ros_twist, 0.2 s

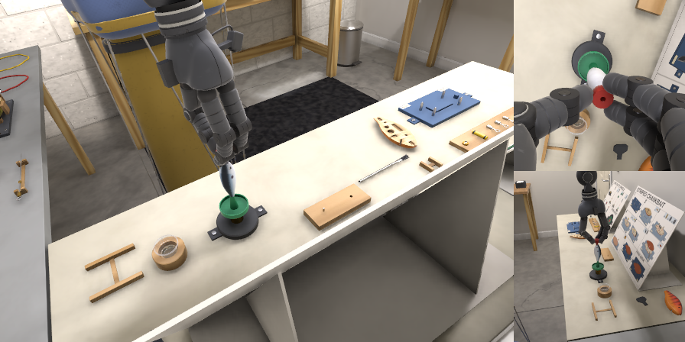R 648 -82 191, 10 4 -99, 97 21 10, 9, tips 0 -17 176, 15 12 177, -15 16 179. Base. Camera 1037 -197 484, -68 30 -66, 48 87 -10

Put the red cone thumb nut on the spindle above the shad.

twist: {linear: {x: -0.001, y: 0.001, z: -0.004}, angular: {x: 0.00, y: 0.00, z: 0.46}}
gripper: {position: 0.012}
thumb: {thumb_x: 0.000, thumb_y: -0.027, thumb_z: 0.006}
index: {index_x: 0.000, index_y: 0.024, index_z: 0.006}
middle: {middle_x: 0.000, middle_y: 0.024, middle_z: 0.006}
cmd_vel: {linear: {x: 0.000, y: 0.000}, angular: {z: 0.00}}
